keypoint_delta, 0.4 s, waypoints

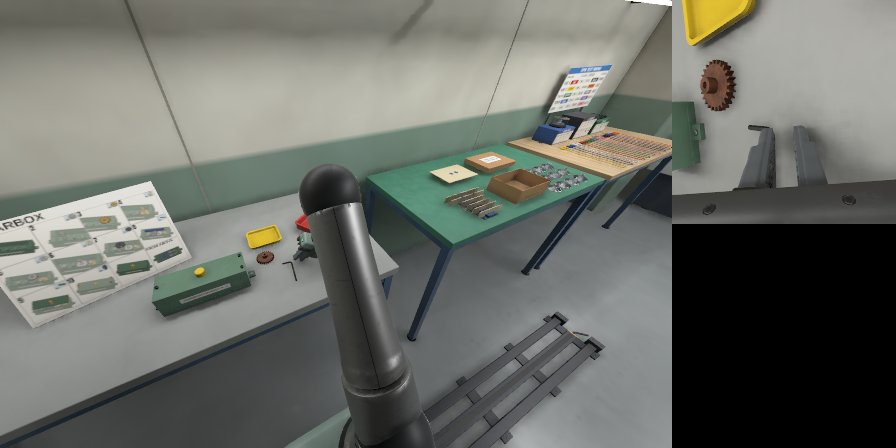R -135 628 598, -63 77 9, 75 58 33, 16. Base. Camera 651, 0 62 78, 100 0 0

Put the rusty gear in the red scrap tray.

R510477505497498498504503501
